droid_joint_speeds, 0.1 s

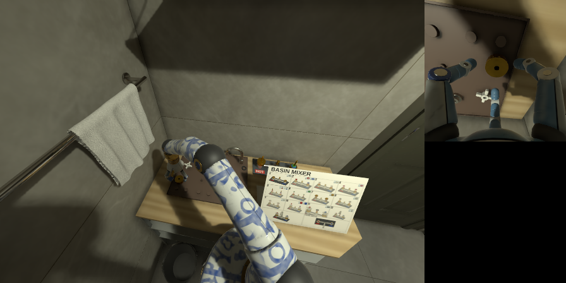R joints -42 65 12 63 -13 55 -12, 455 447 65, -1 -1 -100, 38 93 -1, 75, tips 0 -46 147, 39 23 146, -40 23 146. Torso joints 526. Base. Camera 20 166 833, 70 13 -71, 18 -98 0

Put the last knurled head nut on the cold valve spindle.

[-0.02, 0.02, 0.00, -0.04, 0.00, 0.01, 0.01, 0.47, 0.000, 0.000, 0.000, 0.000, 0.000, 0.000, 0.000, 0.000, 0.000, 0.000, 0.000, 0.000, 0.00]
